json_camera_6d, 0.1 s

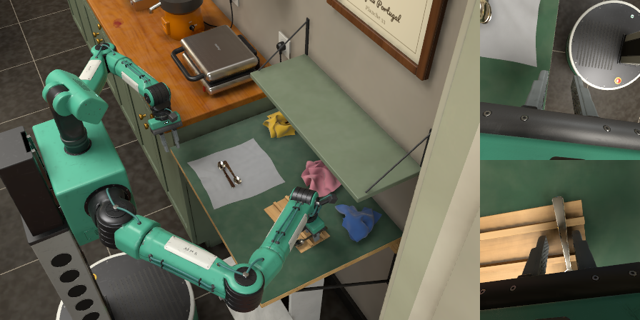R 240 243 1806, 22 59 78, 54 59 -60, 34. L -251 -49 2002, 19 87 46, -90 34 -26, 33. Base. Camera 1504, -5 -69 -72
{"right": {"position": [0.240, 0.243, 1.806], "rotation": [0.812, -0.552, 0.188, 0.540, 0.590, -0.600], "gripper": 0.034}, "left": {"position": [-0.251, -0.049, 2.002], "rotation": [0.383, 0.362, -0.850, -0.904, 0.336, -0.264], "gripper": 0.033}, "base": [0.000, 0.000, 0.000]}

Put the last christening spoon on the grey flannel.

{"right": {"position": [0.240, 0.246, 1.806], "rotation": [0.812, -0.552, 0.188, 0.541, 0.591, -0.598], "gripper": 0.026}, "left": {"position": [-0.251, -0.049, 2.002], "rotation": [0.383, 0.361, -0.851, -0.904, 0.336, -0.264], "gripper": 0.033}, "base": [0.000, 0.000, 0.000]}
